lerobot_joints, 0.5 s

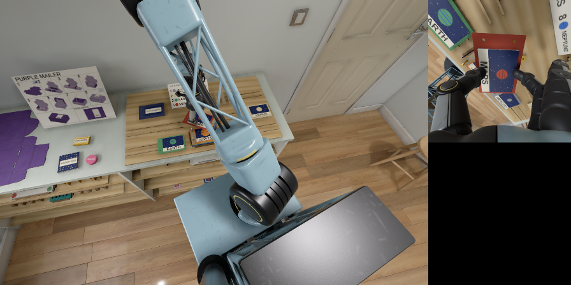R joints -21 39 -27 124 36 26 14, 586 -20 135, -1 -2 -100, 67 -74 1, 56, tips 0 -41 176, 30 110 169, 0 38 178, -30 110 169. Torso joints 645. Camera -1 175 939, 44 -21 -87, -44 -90 0
{"j1.pos": -20.8, "j2.pos": 38.7, "j3.pos": -26.5, "j4.pos": 123.7, "j5.pos": 36.2, "j6.pos": 25.8, "j7.pos": 13.6, "grip.pos": 37, "thumb_x.pos": 0.0, "thumb_y.pos": -41.2, "thumb_z.pos": 176.1, "index_x.pos": 30.3, "index_y.pos": 110.4, "index_z.pos": 168.6, "middle_x.pos": 0.0, "middle_y.pos": 38.5, "middle_z.pos": 178.1, "ring_x.pos": -30.3, "ring_y.pos": 110.4, "ring_z.pos": 168.6, "t1.pos": 645.3}

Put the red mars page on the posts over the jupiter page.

{"j1.pos": -3.8, "j2.pos": 34.5, "j3.pos": -13.0, "j4.pos": 132.8, "j5.pos": 29.1, "j6.pos": 14.6, "j7.pos": -17.0, "grip.pos": 27, "thumb_x.pos": 0.0, "thumb_y.pos": -36.4, "thumb_z.pos": 175.5, "index_x.pos": 30.3, "index_y.pos": 115.0, "index_z.pos": 165.2, "middle_x.pos": 0.0, "middle_y.pos": 31.3, "middle_z.pos": 176.6, "ring_x.pos": -30.3, "ring_y.pos": 115.1, "ring_z.pos": 165.2, "t1.pos": 645.5}
